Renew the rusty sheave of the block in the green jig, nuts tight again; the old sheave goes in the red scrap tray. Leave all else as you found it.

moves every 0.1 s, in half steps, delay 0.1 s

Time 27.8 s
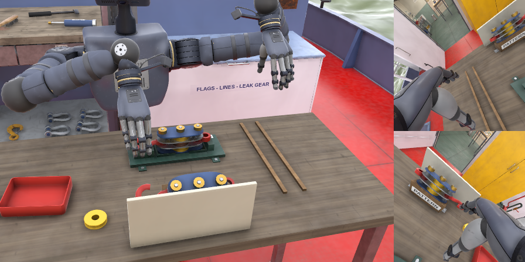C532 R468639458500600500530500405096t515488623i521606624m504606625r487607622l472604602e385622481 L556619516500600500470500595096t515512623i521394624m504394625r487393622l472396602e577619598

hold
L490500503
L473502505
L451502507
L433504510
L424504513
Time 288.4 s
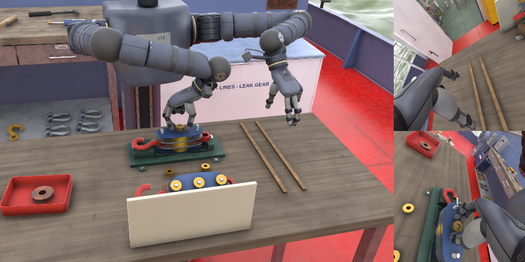C532 R491658505500600500400500506031t515524624i524569626m506569625r490541565l479539559e443590495 L568646509500600498453502588096t516512623i524394624m507394626r490460566l479461560e596603602

R500500500500396500500e491452514
R500500502500396500500e481438515
R498500502500396500500
R498500500500396500500
R498500500502396500500
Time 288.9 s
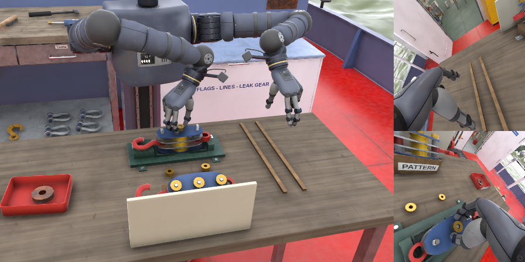C532 R491658505500600500438500421031t515524624i524569626m506569625r490541565l479539559e439580497 L568646509500600498453502588096t516512623i524394624m507394626r490460566l479461560e596603602

R500500500500396500500r500500501
R500500500500398500500
R500498500500398500500
R498498500500396500500
R498500500500396500500
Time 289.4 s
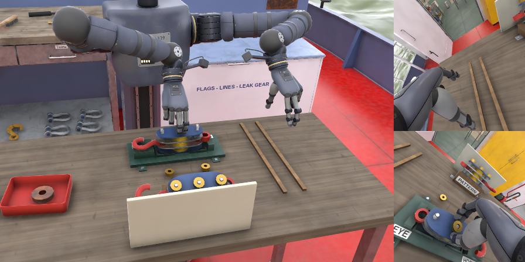C532 R491658505500600500529500404031t515524624i524569626m506569625r490541566l479539559e419578492 L568646509500600498453502588096t516512623i524394624m507394626r490460566l479461560e596603602

R498502498500398500500
R500500498500404498500
R500498498502438498500
R500498498502476498500
hold
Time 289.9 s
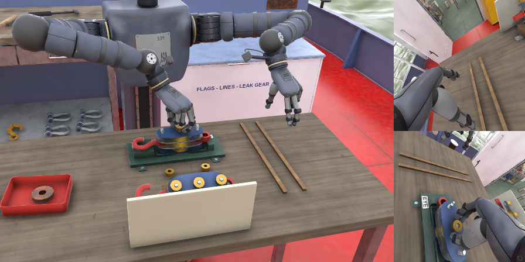C532 R491658505500600500591500458031t515524624i524569626m506569625r490541566l479539559e396583490 L568646509501600498453502588096t516512623i524394624m507394626r490460566l479461560e596603602

hold
hold
R500500498
Rt500505500i499494500m500495500
hold
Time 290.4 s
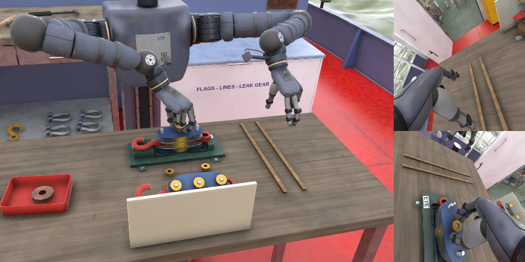C532 R491658505500600500591500459031t515524624i524569626m506569625r490541566l479539559e395583490 L568646509501600498453502588096t516512623i524394624m507394626r490460566l479461560e596603602

Rt500505500i500494500m500495500
Rt500499500i500499500m500495500
Rm500495500
Rt500502499i500497499m500499499
Rt501507499i499495499m500498499r500500499
Rt501512497i499493498m500496497r500500497l500500497
R498500502500516500500m500495498l501500497e512490503
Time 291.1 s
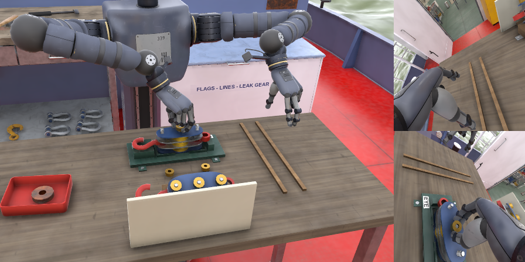C532 R491658504500600500591500459021t515528624i524563626m506563625r490541566l479539559e395583490 L568646509501600498453502588096t516512623i524394624m507394626r490460566l479461560e596603602

R498500502500546500500t501510498r500500497
R500500500500576502500i499493498r500500497l501501498
R500500500500594502500l500500498
R500500500500602500500t502511497i498492498r499500497l500500498
R500500500498606500500t502512497i498492498m500495498r499500497l500500498e609486514
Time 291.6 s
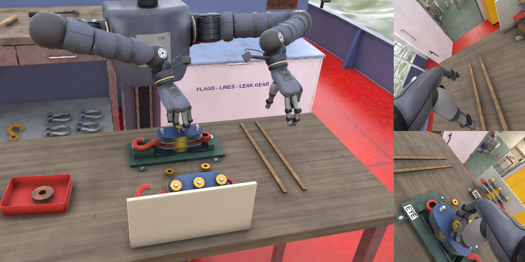C532 R491658505500600501554500416019t514529624i524563626m506562625r491540561l479540555e407581490 L568646509501600498453502588096t516512623i524394624m507394626r490460566l479461560e596603602

R500500500498606500500t503514496i498491498m500494498l500501498
R502500500500606502500r500501497l500501498
R500500500500606500500m500495498l500501498
R500500498500606500500e571514518
R500502498500606500500e559506519
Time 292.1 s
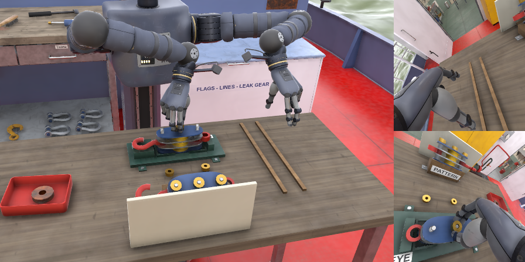C532 R491658505501600499461500408019t514529624i524563626m506561625r490541557l478541552e432581494 L568646509501600498453502588096t516512623i524394624m507394626r490460566l479461560e596603602

R502500498502606500500r500501499l500501499
R502500498502606500500e526542496
R500502498500606500500e513560485
R500502498500606500500e505542488
R500502498500606498500
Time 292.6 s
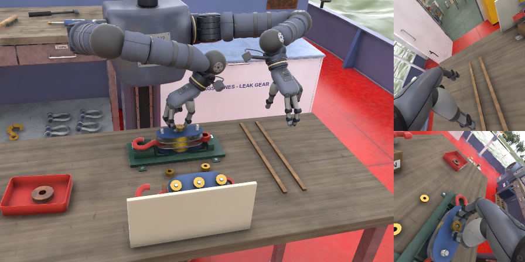C532 R491658505500600499402499480019t513529624i524562626m506562625r490542556l478542551e443589495 L568646509501600498453502588096t516512623i524394624m507394626r490460566l479461560e596603602

R500500496500606498500
R500500496502606498500
R500502496502606498500t505514496r500501499
R498502496500606498500
R498500496500608498500
